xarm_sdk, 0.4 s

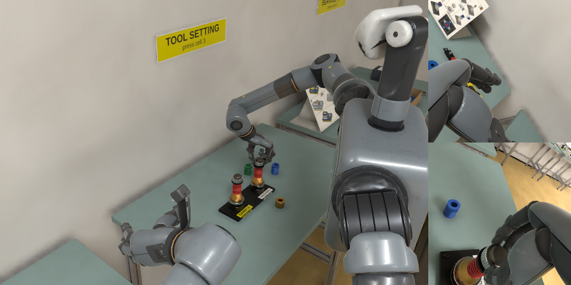R 382 -490 1005, 0 -1 -100, -86 -52 0, 30, tips 17 22 124, 26 69 125, 6 68 125, -13 42 57. L 444 259 1309, 32 -90 -30, -80 -43 42, 96, tips 17 13 122, 29 -106 123, 6 -107 125, -18 -107 121. Base. Camera 166 764 1807, 26 -83 -50, -95 -31 1
right.set_servo_cartesian([382.2, -489.8, 1004.6, 179.8, -0.3, -58.8])
right.set_gripper_position(265)
right.move_thumb(16.8, 22.1, 123.5)
right.move_index(25.5, 69.1, 125.0)
right.move_middle(5.6, 67.8, 124.6)
right.move_ring(-13.5, 42.2, 56.7)
left.set_servo_cartesian([443.6, 258.7, 1308.6, 125.5, -58.6, -11.7])
left.set_gripper_position(850)
left.move_thumb(16.8, 12.6, 122.0)
left.move_index(29.1, -106.0, 123.5)
left.move_middle(5.6, -106.9, 124.6)
left.move_ring(-18.0, -107.0, 121.0)
base.move(0.0, 0.0, 0.0)

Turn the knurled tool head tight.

right.set_servo_cartesian([381.3, -488.6, 1004.3, 179.9, -0.2, -108.0])
right.set_gripper_position(129)
right.move_thumb(20.2, 47.1, 116.5)
right.move_index(24.5, 54.2, 120.9)
right.move_middle(5.6, 56.7, 120.5)
right.move_ring(-13.4, 42.2, 56.7)
left.set_servo_cartesian([443.2, 258.9, 1308.6, 125.4, -58.6, -11.7])
base.move(0.1, -0.1, 0.0)
